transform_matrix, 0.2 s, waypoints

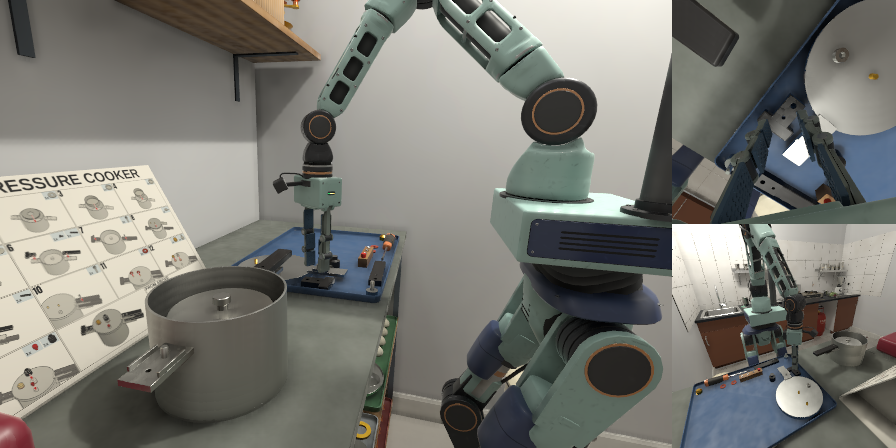R 463 16 869, 0 0 -100, 81 -58 0, 38. Base. Camera 235 719 1124, 25 -94 -23, -97 -26 2
matrix: 0.580 0.815 0.001 0.463 0.815 -0.580 0.002 0.016 0.002 -0.001 -1.000 0.869; gripper: 0.038
base: 0.000 0.000 0.000

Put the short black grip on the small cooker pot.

matrix: 0.164 0.986 0.000 0.464 0.986 -0.164 0.002 0.016 0.002 -0.001 -1.000 0.869
